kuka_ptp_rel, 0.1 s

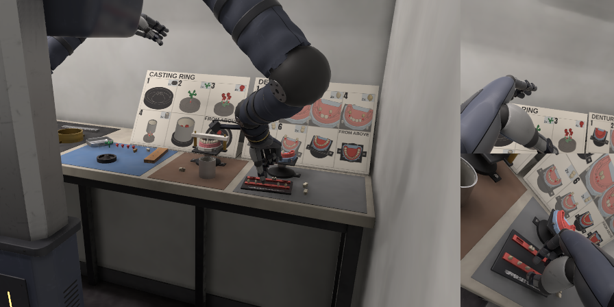R joints -23 45 -18 109 -5 -47 47, 355 -357 37, -1 -19 -98, 100 -5 0, 7, tips 15 31 124, 15 62 125, 7 43 74, -10 41 66, -22 39 59. L joints 17 13 -21 122 16 -57 60, 561 36 395, 39 -74 -55, -92 -26 -29, 96, tips 15 12 123, 21 -106 124, 4 -106 125, -13 -107 122, -28 -104 102. Torso joints 928. Base. Camera -594 -497 410, 92 23 -31, 25 -97 3

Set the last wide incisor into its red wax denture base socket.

R: PTP_REL {A1 0.24, A2 -0.47, A3 -0.22, A4 -0.85, A5 -0.35, A6 0.54, A7 -0.05}
R: GRIP(6.9)
